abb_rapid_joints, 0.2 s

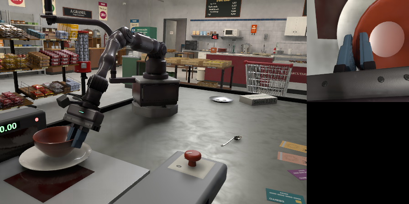R joints 49 75 27 52 -58 34 -150, 498 -412 66, 30 -42 -86, -60 -78 17, 10. Camera 1189 -414 360, -92 31 -25, 32 95 3
MoveAbsJ [48.7,74.8,26.6,52.3,-57.7,34.3,-149.5], vmax, fine, tool0;
g_MoveTo 10.0;

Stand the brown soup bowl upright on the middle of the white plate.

MoveAbsJ [48.4,77.3,26.5,49.5,-57.7,34.1,-150.5], vmax, fine, tool0;
g_MoveTo 0.0;
